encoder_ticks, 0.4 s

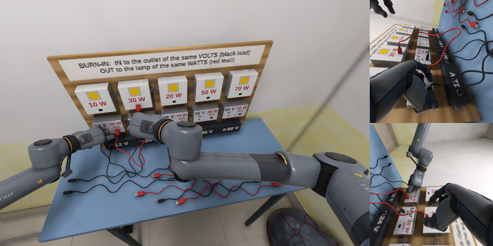R joints 51 35 -72 122 1 -47 13, 495 149 332, 76 19 -62, -2 96 28, 17, tips 16 23 123, 26 69 125, 6 44 74, -13 40 67. L joints -5 75 -28 99 -16 10 29, 566 367 174, 69 16 -71, -40 90 -19, 11, tips 17 -27 107, 26 -65 109, 6 -44 75, -13 -40 67. Torso joints 819. Base. Camera 131 3 725, 70 2 -72, 3 -100 0
2633,2450,1231,3435,2057,1517,2198,17,16,23,123,26,69,125,6,44,74,-13,40,67,1996,2900,1728,3177,1863,2159,2375,11,17,-27,107,26,-65,109,6,-44,75,-13,-40,67,819,0,0,2048

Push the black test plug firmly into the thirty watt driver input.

2633,2450,1231,3436,2057,1517,2198,17,17,23,123,26,70,125,6,44,74,-13,40,67,2015,2898,1715,3163,1866,2172,2378,10,17,-28,108,26,-65,109,6,-44,75,-13,-40,68,819,0,0,2048
